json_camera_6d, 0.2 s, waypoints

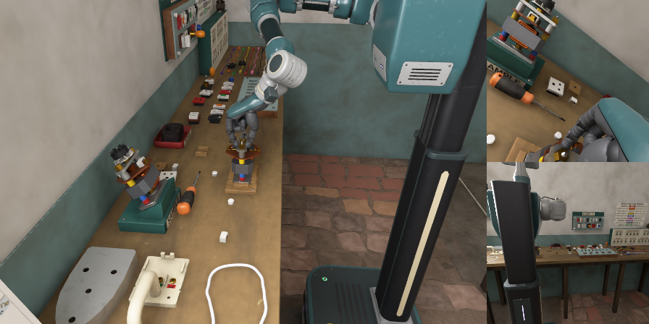R -5 -51 951, 0 86 51, -97 -12 20, 7, tips 13 31 125, 15 61 125, 7 45 63, -10 42 56, -22 41 51. Base. Camera 1375, 0 -86 -51
{"arm": {"position": [-0.005, -0.051, 0.951], "rotation": [-0.237, 0.494, -0.836, -0.972, -0.119, 0.205], "gripper": 0.007, "thumb": [0.013, 0.031, 0.125], "index": [0.015, 0.061, 0.125], "middle": [0.007, 0.045, 0.063], "ring": [-0.010, 0.042, 0.056], "little": [-0.022, 0.041, 0.051]}, "base": [0.000, 0.000, 0.000]}

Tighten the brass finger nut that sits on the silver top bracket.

{"arm": {"position": [-0.004, -0.051, 0.951], "rotation": [-0.236, 0.495, -0.836, -0.972, -0.118, 0.205], "gripper": 0.014, "thumb": [0.014, 0.026, 0.125], "index": [0.016, 0.066, 0.125], "middle": [0.007, 0.043, 0.067], "ring": [-0.010, 0.041, 0.060], "little": [-0.021, 0.040, 0.054]}, "base": [0.000, 0.000, 0.000]}
